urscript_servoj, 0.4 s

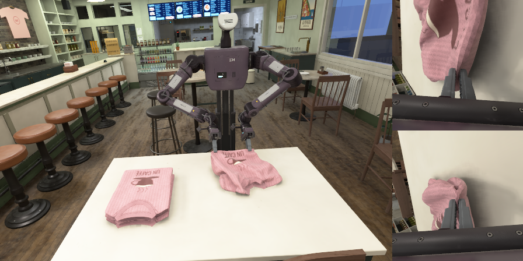R joints 35 44 -85 108 17 -59 -28, 498 -98 89, 73 6 -68, -67 -15 -73, 4. L joints 77 28 -129 108 -25 -69 -113, 470 104 74, 73 5 -68, -67 -16 -73, 7. Torso joints 831. Base. Camera 1638 -106 752, -91 -8 -42, -5 100 -7
servoj([0.6023, 0.7708, -1.4800, 1.8886, 0.2980, -1.0263, -0.4865]) # right
rq_move(245) # right
servoj([1.3494, 0.4940, -2.2538, 1.8874, -0.4402, -1.1993, -1.9808]) # left
rq_move(239) # left
set_torso([0.831])
set_base([0.000, 0.000, 0.0000])

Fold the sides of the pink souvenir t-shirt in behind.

servoj([0.5879, 0.7531, -1.7066, 1.8483, 0.7116, -0.9514, -0.5965]) # right
rq_move(251) # right
servoj([1.3240, 0.3747, -2.3736, 1.8603, -0.3726, -1.3138, -1.9725]) # left
rq_move(237) # left
